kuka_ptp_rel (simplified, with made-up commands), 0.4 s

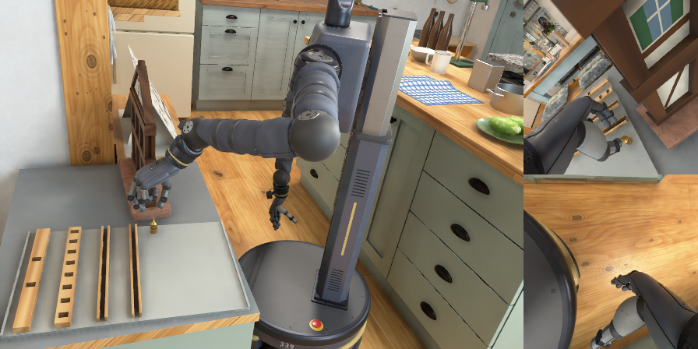R joints 21 25 -127 39 -123 11 -94, 121 -309 288, -65 17 -74, 69 -29 -67, 96, tips 15 -12 123, 21 106 124, 4 106 125, -13 107 122, -28 104 102. L joints 97 101 -121 127 36 -56 75, 391 463 790, 0 0 -100, -88 -48 0, 27, tips 15 -26 124, 24 -68 125, 6 -68 125, -10 -41 66, -21 -39 59. Torso joints 603. Base. Camera -10 1325 1413, 14 -87 -48, -97 -22 12

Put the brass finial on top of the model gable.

L: PTP_REL {A1 -1.18, A2 -1.31, A3 -1.80, A4 -1.16, A5 -2.64, A6 1.76, A7 2.81}
L: GRIP(27.0)
